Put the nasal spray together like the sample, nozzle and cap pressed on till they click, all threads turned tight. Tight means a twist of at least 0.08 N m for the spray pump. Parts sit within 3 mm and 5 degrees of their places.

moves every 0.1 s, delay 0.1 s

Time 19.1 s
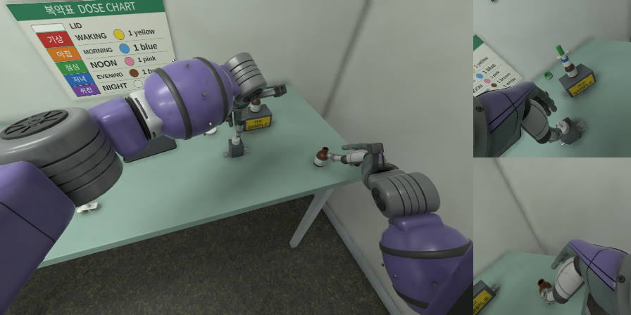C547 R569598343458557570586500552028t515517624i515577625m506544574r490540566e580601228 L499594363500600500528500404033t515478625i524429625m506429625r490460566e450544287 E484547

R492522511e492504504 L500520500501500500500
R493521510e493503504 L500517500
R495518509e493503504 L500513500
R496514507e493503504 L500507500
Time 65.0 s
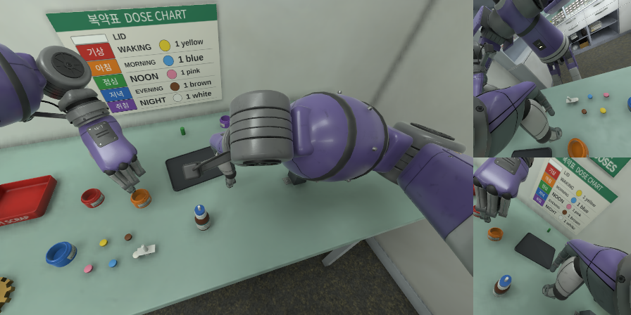C547 R498584317501600500471500596017t515524625i515569626m507543572r490541565e578559303 L442587307500600500425500566009t515473624i516440624m506457573r490460565e397519261 E484547

R539504535501517499500 L507506482500481500500t500502501i499495501m500500501r500500501
R537504533501517500500 L506506482499481499500t500500501
R535504530501516500500 L506506482500480499500
R530503526500513500500r500500501 L506507482500481500500e485499476
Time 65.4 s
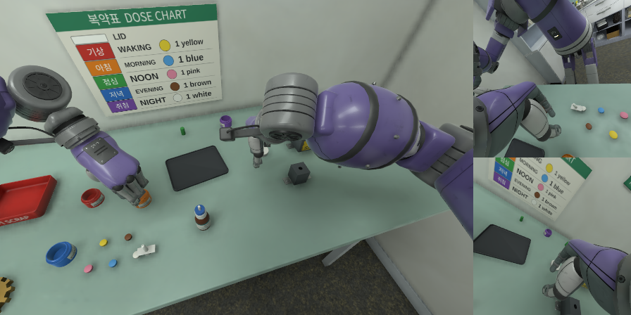C547 R514586331501600500496500600017t515524625i515569626m507543574r490541565e589557298 L445589300500600500409500542010t515472625i516436625m506456574r490460566e390520252 E484547

R526503523500511500500 L506508482500480500500e487498477
R521502519501510500500 L506508483500481499500e488498477
R516502514501508499500 L506508483500481499500
R510501509500506499500 L506508484500481500500
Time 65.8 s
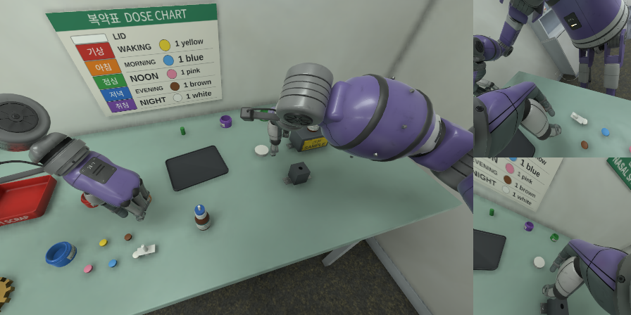C547 R525586340501600500512500599017t515524625i515569626m507543574r490541566e593555296 L448593292500600500401500515010t515471625i516436625m506456574r490460566e384519242 E484547

R506501506 L505510485500482500500
R504500504 L504511487500484500500e491508480
L504510490500486500500e493514484
L503509493500488500500e495513488
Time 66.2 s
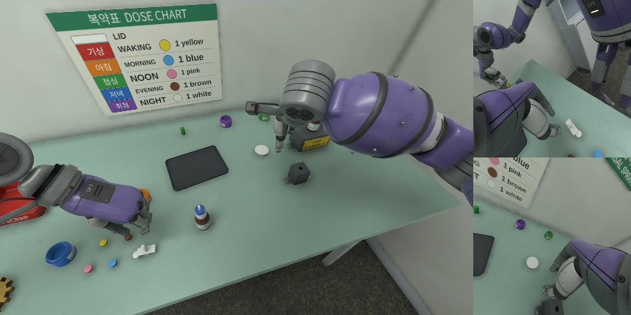C547 R527587343501600500515500599017t515524625i515569626m507543574r490541566e593555295 L450597286500600500400500490010t515471625i516436625m506456574r490460566e381522234 E484547

L502508496500491500500
L500506498500493500500
L500503499
L500503499500498500500
